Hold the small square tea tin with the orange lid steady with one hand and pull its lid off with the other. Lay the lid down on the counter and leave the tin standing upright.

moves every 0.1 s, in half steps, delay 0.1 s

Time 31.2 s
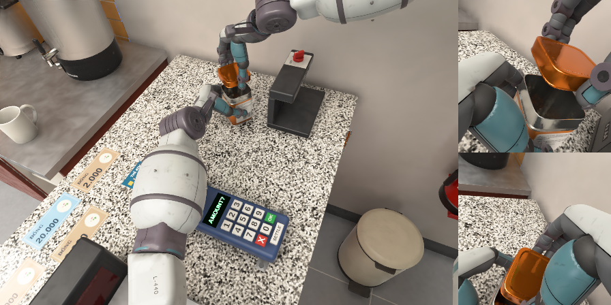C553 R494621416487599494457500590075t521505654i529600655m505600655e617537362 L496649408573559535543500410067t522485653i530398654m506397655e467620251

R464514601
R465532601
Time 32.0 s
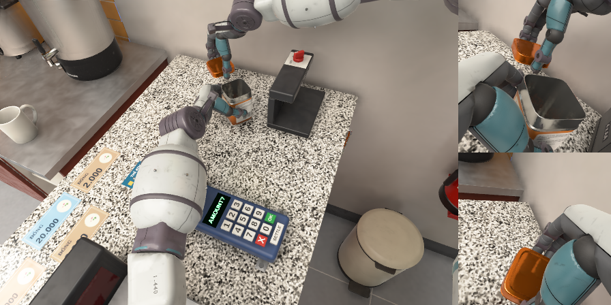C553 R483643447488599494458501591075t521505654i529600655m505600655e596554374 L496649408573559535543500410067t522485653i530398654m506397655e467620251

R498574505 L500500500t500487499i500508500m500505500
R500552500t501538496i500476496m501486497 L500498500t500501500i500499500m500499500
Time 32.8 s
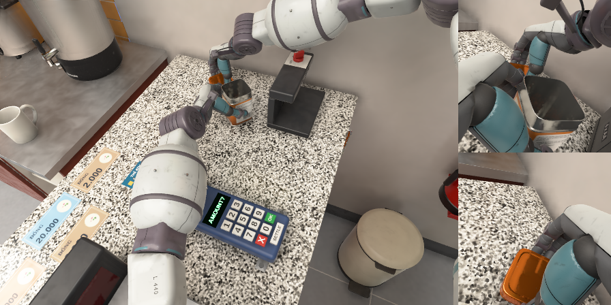C553 R482656448487599496458498591079t521501653i529601654m505600653e593557375 L496648408573559535543500410074t522489653i530395655m506394655e467620251

Rt500496500i500509500m500512501 Li500491500m500492500
Rt500495500i500511500m501518501 Lt500504500i500496500m500496500
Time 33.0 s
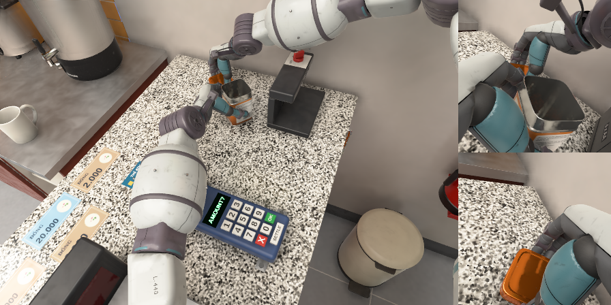C553 R482656448487599496458498591081t522500653i529603655m505601653e592557375 L496648408573559535543500410087t522495654i530387655m506388655e467620251

Ri501509500m501520502 Li500501500m500499500
Rt500501500m501520502 L498506505m500502500
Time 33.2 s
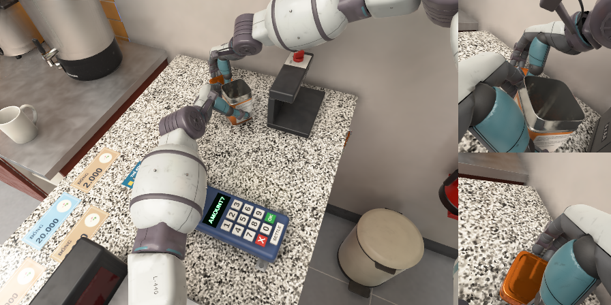C553 R482656448487599496458498591092t521497653i529611655m505607653e593557375 L496648408573558535543500410092t522497654i530385655m505385655e467620251

Rm501516501 Li500503500
Rt500504500m501513501
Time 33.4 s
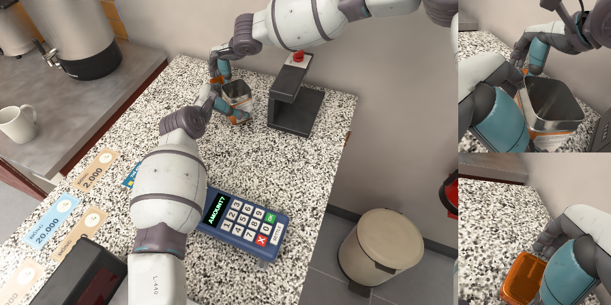C553 R482656447487599496458498591096t522497653i530613655m506615654e592557375 L496649408573558535543500410090t522497654i530387655m505386655e468621251

Rt500503500 Li500501500
Rt500503500m500508501
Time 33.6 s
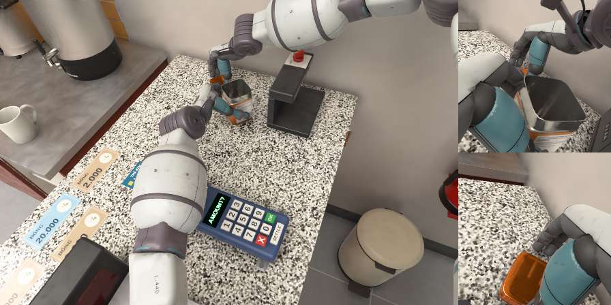C553 R482656448487599496458498591096t522499653i530614655m507618654e593556375 L496649409573558535543500410089t522497654i530388655m506387655e468621251

Rm499506501
Rm499505501
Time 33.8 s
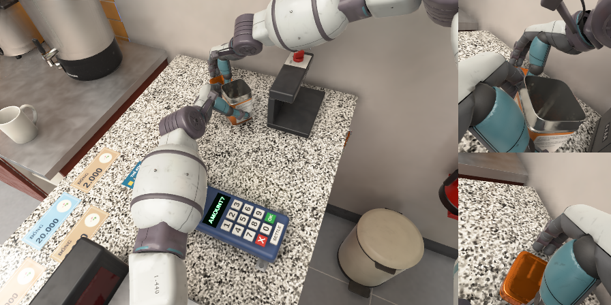C553 R482656447487599497458498591095t522501653i530614655m507618654e592556375 L496649408573558535543500410089t522497654i530388655m506387655e468621251

R501508502t500497500i500505500m499509501 L494500502t500503500i500496500m500497500
R501494504t500493500i500508500m499513500 L486490497t500507500i500492500m500493500
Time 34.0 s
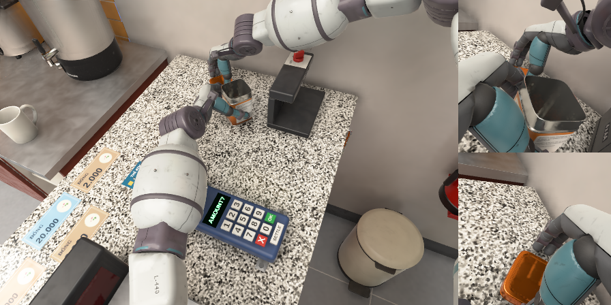C553 R482656447487599497458498591094t522501653i530614655m506618654e593556375 L496649408573558535543500410089t522497654i530388655m506387655e468621251

R501470504t500490500i500510500m499516499 L473476491t500510500i500490500m500490500
R500442500t500489499i500506501 L464462484t500511499i500489499m500489499
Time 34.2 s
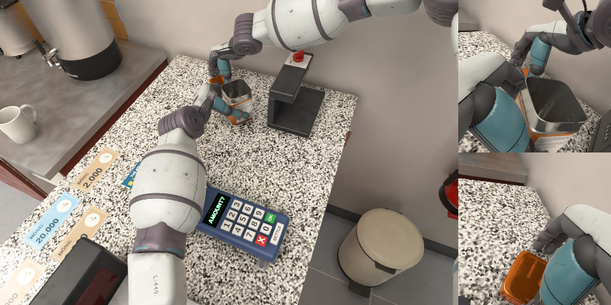C553 R482655448487599496458499591107t522496653i530620655m506628655e594556375 L494648408573559535543500410099t522502654i530382655m505382655e467620250

R499418496t500492499i500508499m500502500 L457450478t500510498m500489499
R499412496t500495499m500497501e515474488 L449442472i500493499e479472478
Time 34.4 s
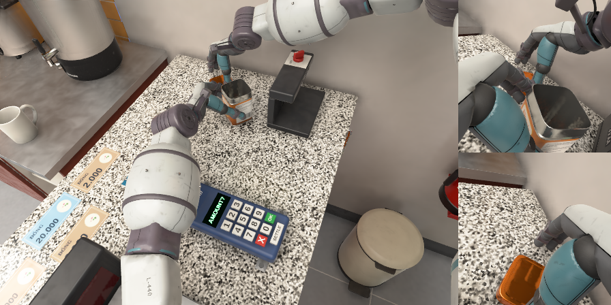C553 R482649448487599495458500591119t522489653i530625655m505635654e596555374 L491644407573559534543500410113t522509653i530375654m505375655e465618248

R500418500 L443442473e479468478
R499430503m500497500 L446446476i500498500
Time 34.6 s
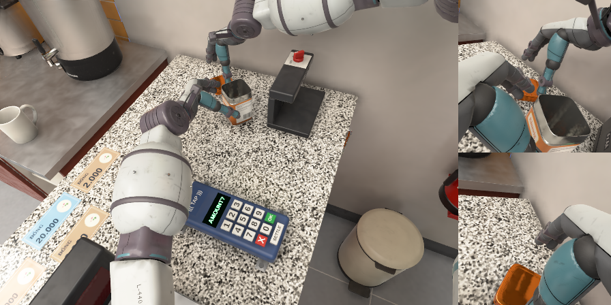C553 R482640448487599495458499591119t522486652i530629654m505632655e598552373 L485638404573559535543500410119t521513652i530371654m505370654e463615246

R499446503 L452452480
R500470500 L459456481e489468487
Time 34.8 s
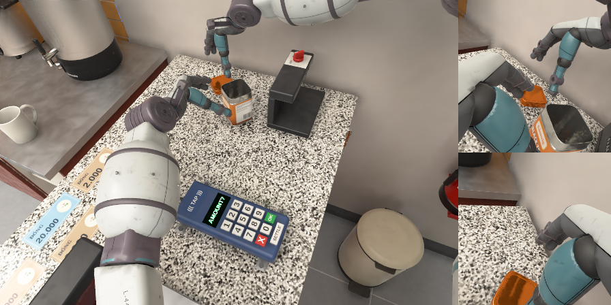C553 R482633448487599494458500591119t522486652i530630654m505631655e599551372 L480632401573559535543500410119t521513652i530370653m505370654e461612244

L467466487e492464486
L480482493e495474493
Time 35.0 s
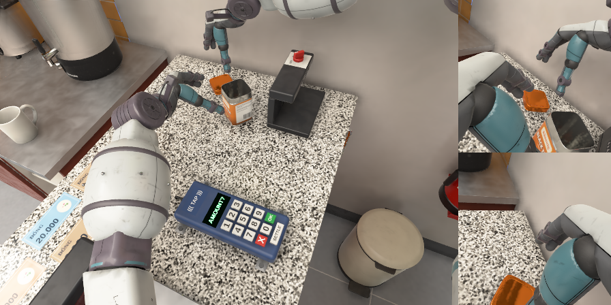C553 R482630448487599494458500591119t522486652i530630654m505630654e599550372 L476628399573559535543500410119t521514652i530370654m505370654e460608243

L495498498
hold
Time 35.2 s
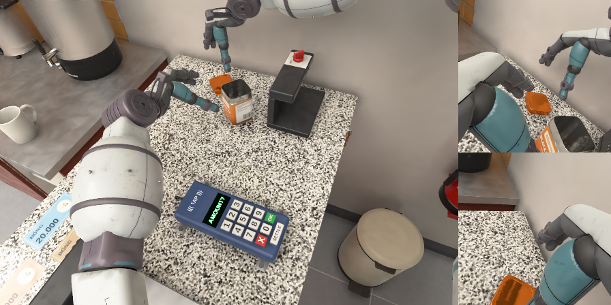C553 R482630448487599494458500591119t522486652i530630654m505630654e599550372 L475627399573559534543500410119t521514652i530370654m505370654e460608243

hold
hold
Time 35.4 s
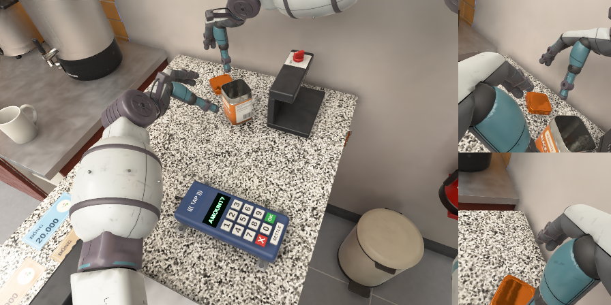C553 R482631448487599494458500591119t522486652i530630654m505630654e599550372 L474627399573559534543500410119t521514652i530370654m505370654e460608243

hold
L502498499
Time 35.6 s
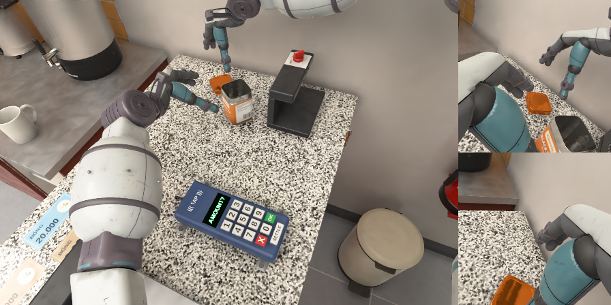C553 R482630448487599494458500591119t522486652i530630654m505630654e599550372 L475627399573559535543500410119t521514652i530370654m505370654e460608243

L502498499
hold
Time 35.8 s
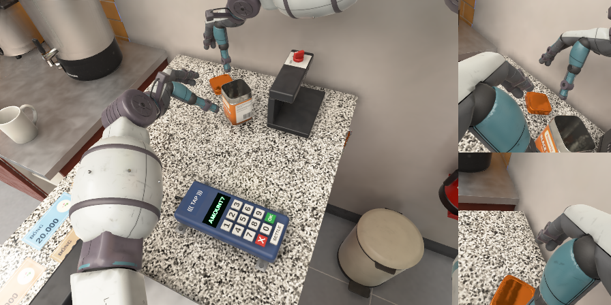C553 R482630448487599494458500591119t522486652i530630654m505630654e599550372 L475626399573558535543500410119t521514652i530370654m505370654e460607242

hold
hold
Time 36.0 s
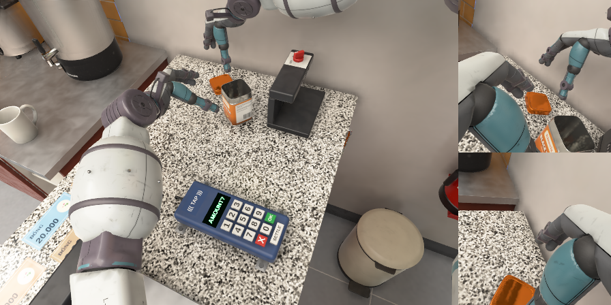C553 R482630448487599494458500591119t522486652i530630654m505630654e599550372 L475626398573559535543500410119t521514652i530370654m505370654e460607242

hold
hold
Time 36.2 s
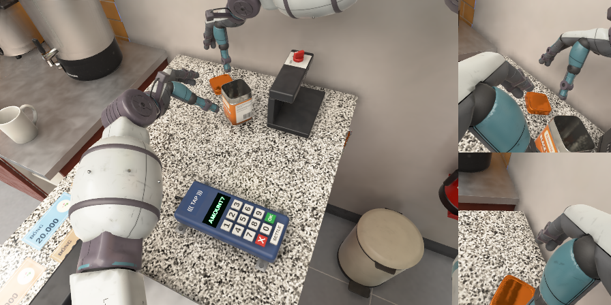C553 R482630448487599494458500591119t522486652i530630654m505630654e599550372 L475626398573559535543500410119t521514652i530370654m505370654e460607242

hold
hold
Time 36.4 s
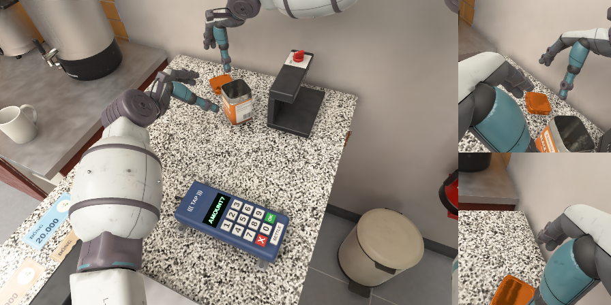C553 R482630448487599494458500591119t522486652i530630654m505630654e599550372 L475626398573559534543500410119t521514652i530370654m505370654e460607242

hold
hold
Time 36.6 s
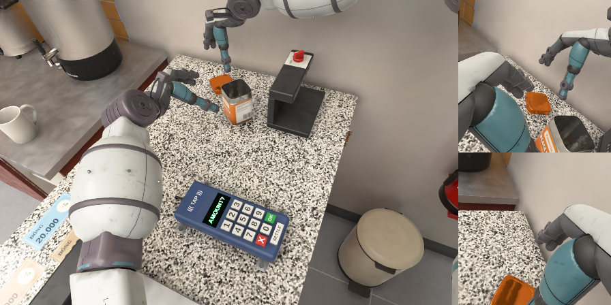C553 R482630448487599494458500591119t522486652i530630654m505630654e599550372 L475626398573559534543500410119t521514652i530370654m505370654e460607242

done
